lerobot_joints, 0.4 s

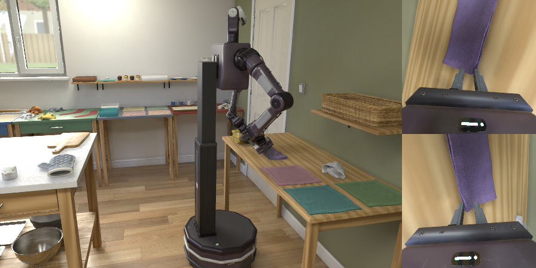R joints 32 43 -124 99 47 -46 -7, 281 -139 30, 59 13 -80, 81 -12 58, 23. L joints 42 34 -137 97 47 -44 -171, 284 90 31, 58 -28 -76, -81 -19 -55, 22. Torso joints 931. Base. Camera -556 -1789 676, 22 94 -27, 97 -23 0
{"right_j1.pos": 31.5, "right_j2.pos": 42.6, "right_j3.pos": -124.1, "right_j4.pos": 99.2, "right_j5.pos": 46.5, "right_j6.pos": -46.4, "right_j7.pos": -6.6, "right_grip.pos": 21, "left_j1.pos": 41.5, "left_j2.pos": 34.0, "left_j3.pos": -137.4, "left_j4.pos": 96.6, "left_j5.pos": 46.6, "left_j6.pos": -44.1, "left_j7.pos": -170.8, "left_grip.pos": 20, "t1.pos": 931.5, "forward.pos": 0.0, "left.pos": 0.0, "turn_left.pos": 0.0}

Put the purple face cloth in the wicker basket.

{"right_j1.pos": 31.6, "right_j2.pos": 42.9, "right_j3.pos": -124.3, "right_j4.pos": 99.8, "right_j5.pos": 46.6, "right_j6.pos": -46.3, "right_j7.pos": -6.9, "right_grip.pos": 23, "left_j1.pos": 41.7, "left_j2.pos": 34.3, "left_j3.pos": -137.5, "left_j4.pos": 97.1, "left_j5.pos": 46.5, "left_j6.pos": -43.9, "left_j7.pos": -170.8, "left_grip.pos": 24, "t1.pos": 931.6, "forward.pos": 0.0, "left.pos": 0.1, "turn_left.pos": 0.0}
